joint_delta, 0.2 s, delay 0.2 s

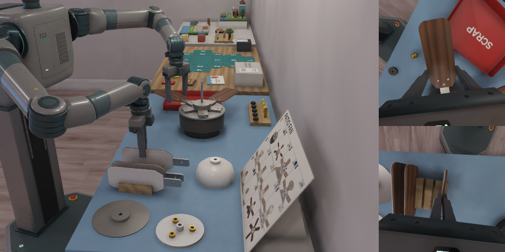R joints 70 31 -84 107 -107 90 -114, 553 -114 75, 0 1 -100, -16 99 1, 5. L joints 83 67 -97 119 -100 79 -158, 489 380 107, -1 0 -100, 52 86 0, 84. Torso joints 713. Base. Camera 1148 -1208 771, -32 85 -43, 94 35 -1

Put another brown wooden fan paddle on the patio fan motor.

R501499498498499503499495 L502491502494503506503490 B500500500
